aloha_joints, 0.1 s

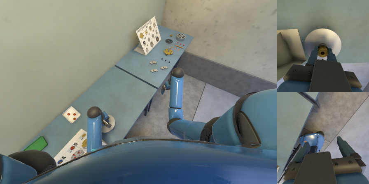R joints 15 11 104 0 -115 -15, 475 -323 179, 0 0 -100, 0 -100 0, 94. L joints -2 -16 119 0 -103 34, 332 208 101, 0 0 -100, 54 -84 0, 33. Torso joints 845. Base. Camera 97 -10 895, 50 -8 -86, -17 -99 0
[-0.031, -0.287, 2.082, 0.000, -1.789, 0.596, 0.35, 0.267, 0.192, 1.821, 0.000, -2.011, -0.267, 1.00, 0.845, 0.000, 0.000, 0.000]

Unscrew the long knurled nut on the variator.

[-0.027, -0.282, 2.080, 0.007, -1.800, 1.082, 0.21, 0.269, 0.191, 1.822, 0.000, -2.010, -0.268, 1.00, 0.845, 0.000, 0.000, -0.001]
